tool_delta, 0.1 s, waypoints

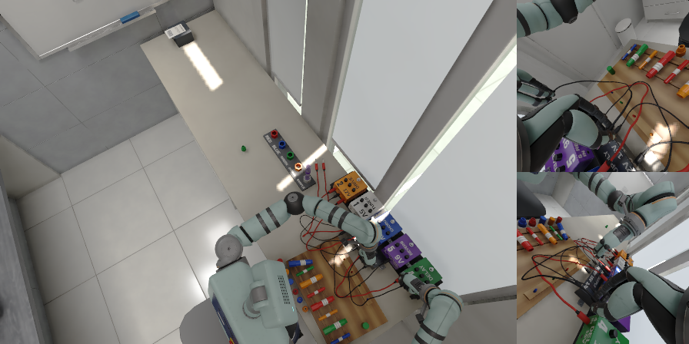R 418 1302 140, -1 100 0, -47 0 88, 6, tips 12 30 104, 17 48 105, 4 49 105. L 290 1338 251, -11 96 25, -43 -27 86, 5, tips 13 -30 105, 18 -48 105, 3 -48 105. Base. Camera 1509, -8 90 42, 100 8 0

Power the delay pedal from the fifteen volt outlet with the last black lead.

R482495538500500503494t501511496i500494497m500495498 L498475563493501501495t499488496i499506498m501507497 B500499500
